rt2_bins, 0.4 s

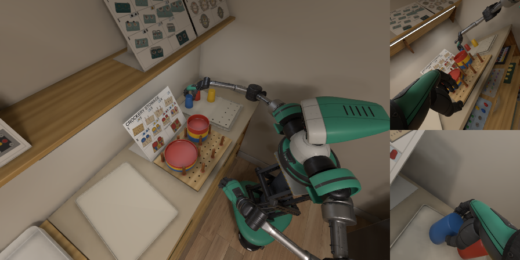R 574 -670 970, 10 -8 -99, 77 -62 13, 50, tips 15 14 124, 21 80 125, 4 78 125, -12 73 122, -27 90 109. L 461 139 1084, 10 -36 -93, -24 90 -37, 31, tips 15 -24 125, 21 -70 125, 3 -70 125, -13 -71 122, -28 -72 110. Base. Camera 684 465 1895, -10 -65 -75, -99 11 4

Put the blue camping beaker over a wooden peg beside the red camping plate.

0 128 139 173 128 128 128 161 128 128 128 128 128 128 128 128 128 128 128 128 128 128 128 128 128 128 128 128 128 172 128 128 128 128 128 128 128 128 128 128 128 128 128 128 128 128 128 128
